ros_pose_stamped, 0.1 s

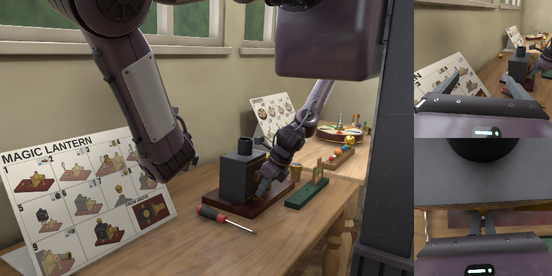R 284 -186 851, 41 1 -91, 3 -100 0, 8. L 368 149 1053, 59 -78 -19, -80 -54 -26, 110. Base. Camera -179 750 1292, 57 -78 -25, -81 -59 2
right_pose: {position: {x: 0.2844, y: -0.1864, z: 0.8507}, orientation: {x: -0.978, y: -0.015, z: -0.209, w: 0.002}}
right_gripper: {position: 0.0080}
left_pose: {position: {x: 0.3678, y: 0.1487, z: 1.0533}, orientation: {x: 0.639, y: -0.435, z: 0.601, w: 0.203}}
left_gripper: {position: 0.1100}
base: {forward: 0.0000, left: 0.0000, turn_left: 0.000}

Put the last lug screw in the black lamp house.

right_pose: {position: {x: 0.2851, y: -0.1872, z: 0.8487}, orientation: {x: -0.978, y: -0.015, z: -0.209, w: 0.002}}
right_gripper: {position: 0.0000}
left_pose: {position: {x: 0.3676, y: 0.1487, z: 1.0533}, orientation: {x: 0.639, y: -0.435, z: 0.601, w: 0.203}}
base: {forward: -0.0001, left: -0.0001, turn_left: 0.000}
